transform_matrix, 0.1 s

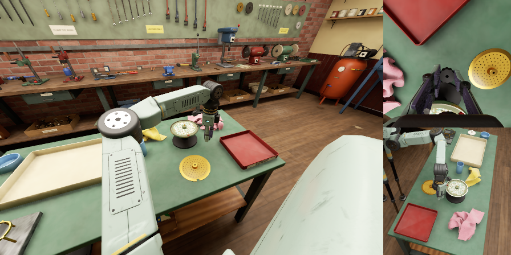R 570 -444 83, 0 0 -100, -53 85 0, 29. Base. Camera 224 -55 516, 63 -51 -59, -63 -78 0
matrix: -0.847 -0.532 -0.002 0.570 -0.532 0.847 0.002 -0.444 0.001 0.002 -1.000 0.083; gripper: 0.029
base: 0.000 0.000 0.000

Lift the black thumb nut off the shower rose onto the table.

matrix: -0.905 -0.425 -0.003 0.569 -0.425 0.905 0.001 -0.446 0.002 0.002 -1.000 0.043; gripper: 0.019
